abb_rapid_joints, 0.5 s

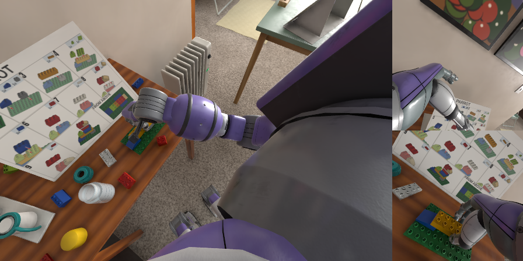R joints 34 18 -38 117 6 -80 26, 434 -37 42, 0 0 -100, 95 30 0, 25, tips 15 25 124, 24 65 124, 6 65 124, -10 43 56. L joints 22 55 50 124 91 -73 65, 418 336 455, 41 -83 -39, -90 -43 -4, 96, tips 15 12 123, 24 -105 124, 6 -106 125, -10 -40 66. Torso joints 455. Base. Head -40 66. Camera 121 -38 537, 31 -26 -91, -64 -77 0
T_ROB_R: MoveAbsJ [34.4,18.0,-37.6,116.7,6.3,-80.0,25.9], vmax, fine, tool0;
T_ROB_R: g_MoveTo 25.1;
T_ROB_R: Set_thumb [14.9,25.0,123.9];
T_ROB_R: Set_index [24.2,65.1,124.1];
T_ROB_R: Set_middle [5.6,65.2,124.3];
T_ROB_R: Set_ring [-10.0,42.8,55.7];
T_ROB_L: MoveAbsJ [21.5,55.0,49.6,124.4,91.2,-73.2,65.4], vmax, fine, tool0;
T_ROB_L: g_MoveTo 96.0;
T_ROB_L: Set_thumb [15.0,12.3,123.0];
T_ROB_L: Set_index [23.9,-105.4,124.4];
T_ROB_L: Set_middle [5.9,-106.2,125.3];
T_ROB_L: Set_ring [-10.3,-39.8,65.9];
Set_torso [455.1];
Set_base [0.0,0.0,0.0];
Set_head [-39.9,66.0];

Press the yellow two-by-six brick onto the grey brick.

T_ROB_R: MoveAbsJ [34.5,18.0,-37.6,116.9,6.4,-80.2,25.9], vmax, fine, tool0;
T_ROB_R: g_MoveTo 31.1;
T_ROB_R: Set_thumb [14.7,21.7,124.2];
T_ROB_R: Set_index [24.3,68.5,124.4];
T_ROB_R: Set_middle [5.9,68.7,124.7];
T_ROB_R: Set_ring [-10.0,42.0,56.2];
T_ROB_L: MoveAbsJ [21.5,55.0,49.6,124.4,91.2,-73.2,65.3], vmax, fine, tool0;
T_ROB_L: Set_thumb [15.0,12.0,123.1];
T_ROB_L: Set_index [23.6,-105.5,124.3];
T_ROB_L: Set_middle [5.5,-106.2,125.3];
T_ROB_L: Set_ring [-10.4,-39.8,65.8];
Set_base [0.1,-0.1,0.0];
